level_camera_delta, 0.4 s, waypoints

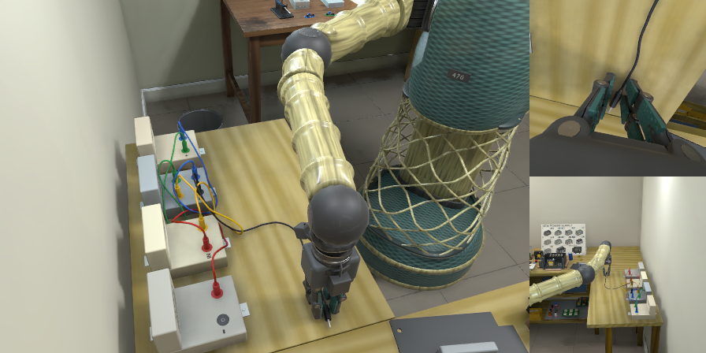R 105 665 390, 0 100 0, 96 0 28, 22. Base. Camera 688, 0 68 73, 100 0 0

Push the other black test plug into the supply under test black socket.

R500507500500500500500 B500500500
